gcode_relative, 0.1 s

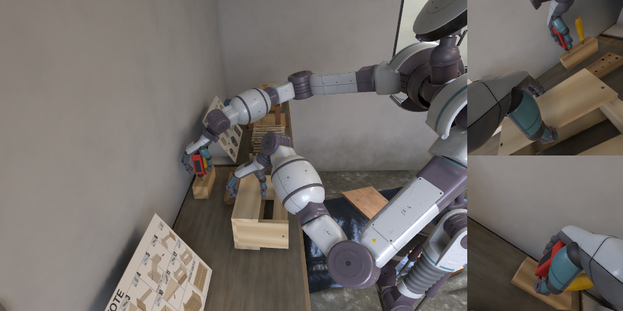R 898 -212 976, -1 1 -100, 100 3 -1, 67, tips 21 14 153, 29 100 154, 6 101 154. L 649 -10 987, -2 1 -100, -100 5 2, 88, tips 21 -5 153, 29 -113 155, 6 -114 154. Base. Camera 536 945 1704, 14 -86 -49, -99 -11 -9

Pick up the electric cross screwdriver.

T1 G91 G1 X0.0 Y0.0 Z0.0 A0.0 B0.0 C0.0 S59.1
T1 M100 (thumb) 0.1 1.9 0.0
T1 M100 (index) 0.0 -1.7 0.0
T1 M100 (middle) 0.0 -1.8 0.0
T2 G91 G1 X0.0 Y0.0 Z0.0 A0.0 B0.0 C0.0 S73.8
